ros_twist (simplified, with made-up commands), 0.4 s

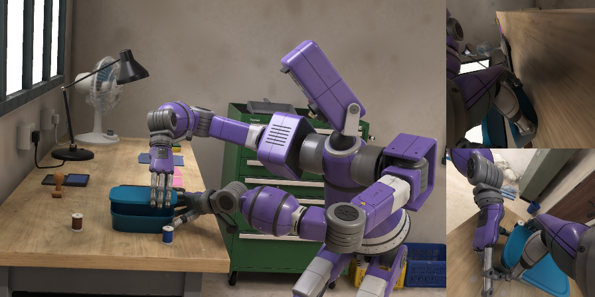R 522 -317 84, 0 1 -100, 70 71 1, 96, tips 16 -11 122, 22 113 120, 2 114 123, -15 117 118. L 515 -314 18, 62 -62 -48, 70 71 0, 88, tips 16 12 121, 23 -89 126, 2 -93 126, -18 -145 98. Camera 1571 650 516, -79 -59 -19, -61 79 9

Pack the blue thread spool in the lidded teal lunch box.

right_twist: {linear: {x: 0.000, y: 0.000, z: 0.036}, angular: {x: -0.06, y: -0.06, z: 0.00}}
right_gripper: {position: 0.095}
right_thumb: {thumb_x: 0.000, thumb_y: 0.000, thumb_z: 0.000}
right_index: {index_x: 0.000, index_y: 0.000, index_z: 0.000}
right_middle: {middle_x: 0.000, middle_y: 0.000, middle_z: 0.000}
right_ring: {ring_x: 0.000, ring_y: 0.000, ring_z: 0.000}
left_twist: {linear: {x: 0.000, y: 0.000, z: 0.000}, angular: {x: 0.00, y: 0.00, z: 0.00}}
left_gripper: {position: 0.074}
left_thumb: {thumb_x: -0.034, thumb_y: 0.001, thumb_z: -0.005}
left_index: {index_x: 0.000, index_y: 0.000, index_z: 0.000}
left_middle: {middle_x: 0.001, middle_y: -0.003, middle_z: 0.002}
left_ring: {ring_x: 0.000, ring_y: 0.000, ring_z: 0.000}
